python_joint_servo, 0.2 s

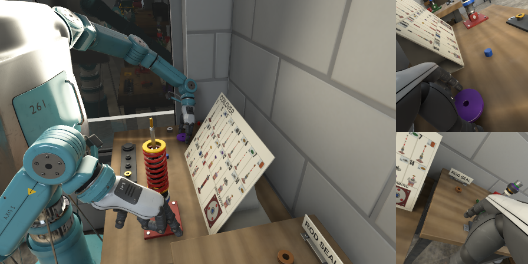R joints 17 17 -5 134 17 -102 23, 439 -220 920, 0 14 -99, 100 -4 0, 72, tips 15 -12 123, 16 105 124, 6 44 74. L joints 52 61 -84 53 141 -60 -94, 389 436 720, -23 -13 -97, -50 87 0, 50, tips 15 -2 124, 15 -91 126, 6 -44 74. Torso joints 302. Base. Camera 573 -535 1329, -10 85 -51, 99 12 0
right.servo_j([0.291, 0.289, -0.085, 2.332, 0.300, -1.778, 0.403])
right.gripper.move(0.072)
right.move_thumb(0.015, -0.012, 0.123)
right.move_index(0.016, 0.105, 0.124)
right.move_middle(0.006, 0.044, 0.074)
left.servo_j([0.909, 1.067, -1.467, 0.923, 2.466, -1.054, -1.642])
left.gripper.move(0.050)
left.move_thumb(0.015, -0.002, 0.124)
left.move_index(0.015, -0.091, 0.126)
left.move_middle(0.006, -0.044, 0.074)
torso.move(0.302)
base.move(0.000, 0.000, 0.000)

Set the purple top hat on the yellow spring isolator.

right.move_index(0.016, 0.106, 0.124)
left.servo_j([0.909, 1.067, -1.467, 0.924, 2.466, -1.055, -1.641])
left.gripper.move(0.044)
left.move_thumb(0.015, -0.007, 0.124)
left.move_index(0.015, -0.087, 0.126)
left.move_middle(0.006, -0.044, 0.073)
